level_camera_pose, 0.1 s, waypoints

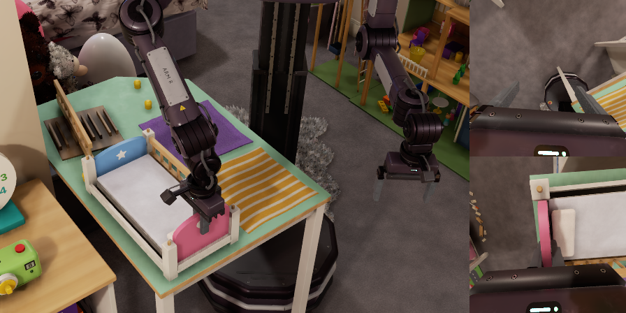R -37 1113 1019, 0 100 1, -63 -1 77, 12. L 438 1056 1079, -1 100 0, -100 -1 1, 110. Base. Camera 1964, 2 66 75, 100 -4 0
R491778505500600501437499577012 L610764520499600500400499501110 B500500500

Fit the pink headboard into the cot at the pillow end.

R491779505500600500437500577028 L609764520
